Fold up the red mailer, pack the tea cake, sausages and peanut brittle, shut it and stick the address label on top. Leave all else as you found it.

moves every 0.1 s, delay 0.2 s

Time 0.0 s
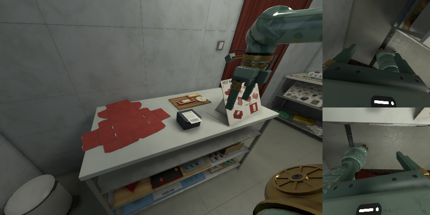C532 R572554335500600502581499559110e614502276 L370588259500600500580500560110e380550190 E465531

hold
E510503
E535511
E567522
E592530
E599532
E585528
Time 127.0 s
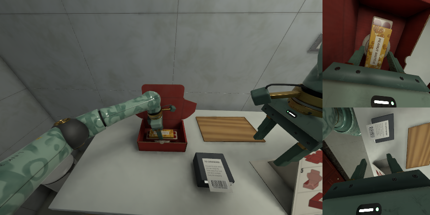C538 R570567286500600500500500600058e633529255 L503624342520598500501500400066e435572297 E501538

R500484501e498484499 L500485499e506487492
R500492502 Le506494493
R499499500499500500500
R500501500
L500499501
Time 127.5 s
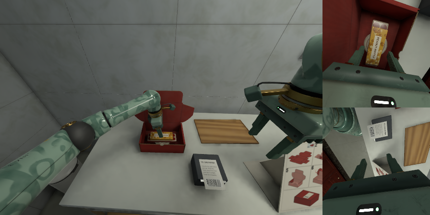C538 R570569291500600500500500600058e633530259 L503626346520598500501500400066e439574298 E501537

hold
R499499499
R497502508501501502500 L498490498
R494506520501502505500 L493479496
R490510533501503509500 L475478493
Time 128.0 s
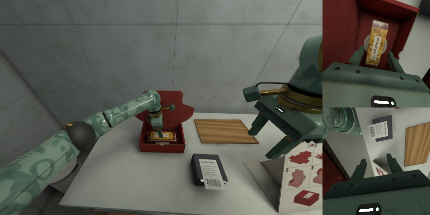C538 R569569291500600500500500600058e632530259 L503626346520598500501500400066e439574297 E501538

R487512544502503511496 L455483491500500500497
R485514550502504513500 L446482493502499500500
R485515553502505514495 L447476495504498500495
R486515554503505514500 L467461499507497501500
R486515555503505514500 L489446505511496502494
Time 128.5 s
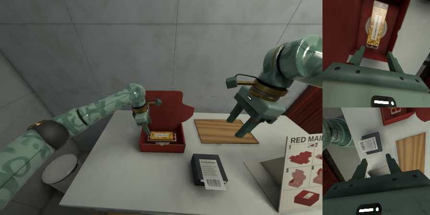C538 R563576313481598501506500600052e630537267 L484615342520598504502503400058e421570295 E501538

R486516555503505514500 L502439508514495502500
R485516555503505514495 L506437509514494502494
R485514554503505514500 L506440514512495502500
R486513554503505514500 L507443520510498502500
R487514552503505513500 L509457531505502502500
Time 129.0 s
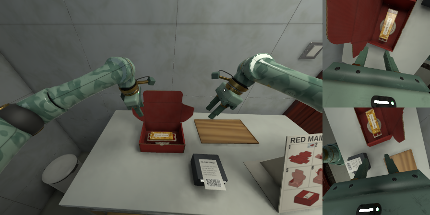C538 R555584342457590506515500599047e620547279 L480585346516595527510526404046e412555294 E501538

R487513549503505512497 L509474542498506502500
R490510540502504510500 L507489539495507502500
R493506530502503508500 L505498528495506502500
R495502516 L502500513
L500500503500501500500
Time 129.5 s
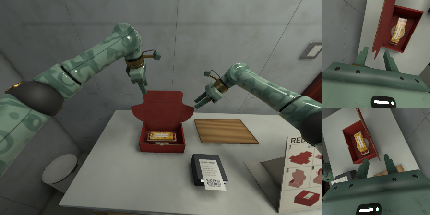C538 R548591367439579512521502598044e604556290 L483569364514595527503527404046e428542299 E501538

R499499500501501500500
L500501500
hold
L500501500499500500497
R493507499500497500500 L502510499495501500500
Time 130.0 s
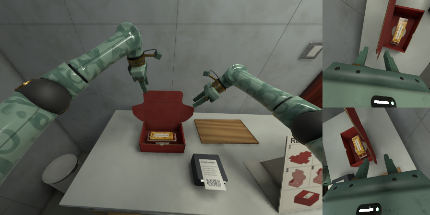C538 R547592370438577514523501597044e601557293 L484569367514596526501526403046e433541301 E501538

R486518499499493501494 L504522499491501500495
R483522499499491501500 L505526500488500501500
R484519499500490500462 L504523500487500501462
R490511498500493500500 L503513497492500500500
R496504498500498500500
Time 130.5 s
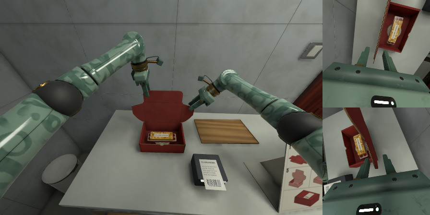C538 R542599369436577506513503599024e595560295 L485578367514598511500511401024e440543301 E501538

R498503499500503499500 L501503498502501500500
R498503499500505499500 L501503499505501500500
R498503499499504500500 L501503497508501500500
L501503496512502500500
L500504494519502500500
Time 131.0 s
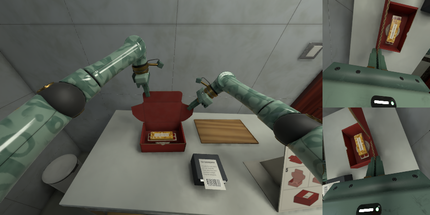C538 R540600369436577506512502599002e593561296 L485580367513598512502512401002e441544302 E501538

L500506492526501500500e456527492
L499508490532501500500e458533489
L499509490535501500500
L499511491535501501500
L499512491535500501500
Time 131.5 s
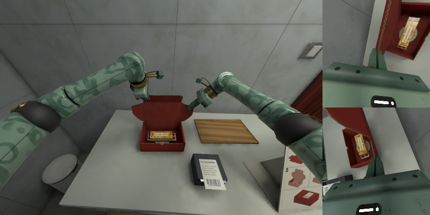C538 R540600369436576506512502599002e594561295 L486581362513582555501556417002e421555298 E501538

L500513492536500501500
L500514494536500501500
L500514496536499501500
L500514497535499501500
L500513498533499501500e504526488
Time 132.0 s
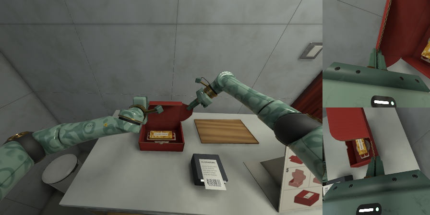C538 R540600369436577506513502599002e594561296 L486587358514528595501596472002e409575288 E501538

R501503499 L501511499532499501500e510522492
L501510500529499501500e515520494
L501508500526500501500e517517496
L500506500521500501500e517514498
R500502500500501500500 L501505500516499500500e515511499
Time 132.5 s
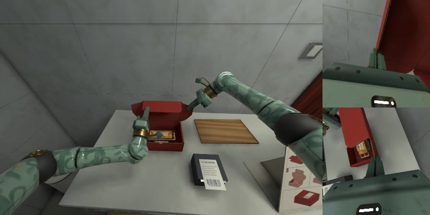C538 R540601368436577506513502599002e594561295 L486593357514468594500595532002e412590282 E501538

Re502498500 L501503499509500500500
hold
hold
hold
L500500499501501500532
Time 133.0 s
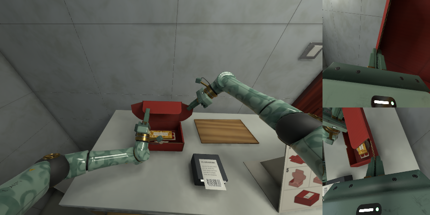C538 R540600368436577507513502599002e594561295 L486595358513451586500587550002e419595281 E501538

hold
L500500500
hold
L499500500500500501504
L490500498494500501500
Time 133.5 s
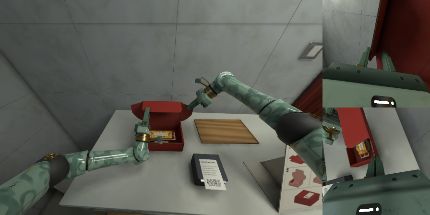C538 R540600369437577507513502599002e594560295 L486595357514450585500586551034e419595281 E501538

L476498496487500500505
R501502499 L463497494478499499500
L456496493470499497500e446470484
L464495496466500495500e455465488
L476496502464499492500e471467495
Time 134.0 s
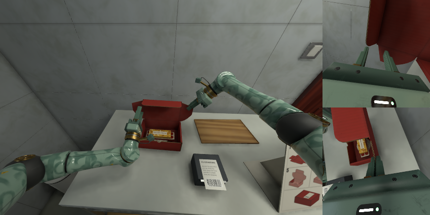C538 R540600368436577507513502599002e595560295 L474594355513473595501596527044e406590278 E501538

L484497505464499491500e481467501
L486497504464499491500e486464504
L487498504464500490500e489463505
L489499505464501489500e492463505
L492502507464504487500
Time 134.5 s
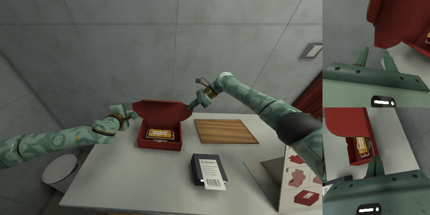C538 R540601369436577507513502599002e595561295 L462592356513535593516592463044e390572275 E501538

L496503509466506484500
L497503511467507482500
L499502512468508481500
L500501512469509480500
L500501510471508481500
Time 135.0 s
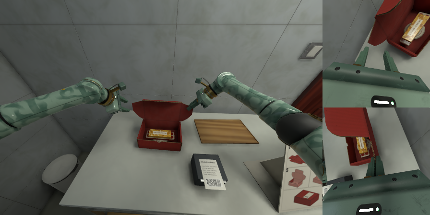C538 R540601369436577507513502599002e595561295 L458594362536576554529545416044e389556278 E501538

L501499508477506485500
L501498506484505490500
L500499503491503494500
hold
hold
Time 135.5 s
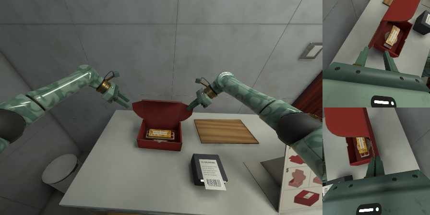C538 R540601368436577507513502599002e595561295 L457593367562577515524499403044e402556289 E501538

hold
L501502508500501500500
L503506515499503500500
L509513516499505500500
L514519513500505500494
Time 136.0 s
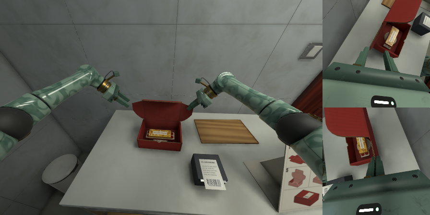C538 R540601369436577507513502599002e595561295 L457594369563577512523497403044e406556291 E501538

L514519506500503501500
L511515500500501501460
L506508497501500500462
L502502496
L501500497500499500500
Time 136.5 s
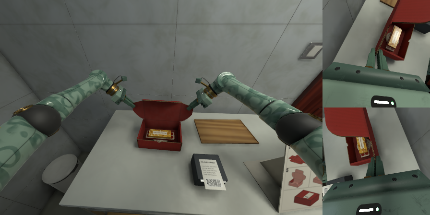C538 R540601369436577507513502599002e594561295 L463603373563577508517497401003e420558297 E501538

L501500497500498500500
L501500497
hold
hold
hold
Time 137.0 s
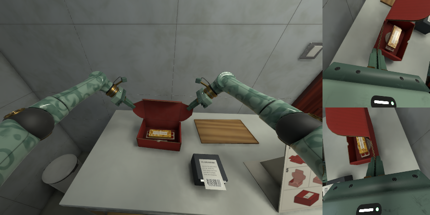C538 R540601369437577507513502599002e595561295 L463603372563577510518497402002e415560296 E501538

R499503497499514500505 L501500496499489501505
R498503493498528499500 L502500490499479502500
R497503489498531499500 L502500485499474502500
R496503488499529499500 L503500484499473502500e466489481
R495504488499531499500 L505500483500470502500
R493504487498533499500 L507499482500468502500
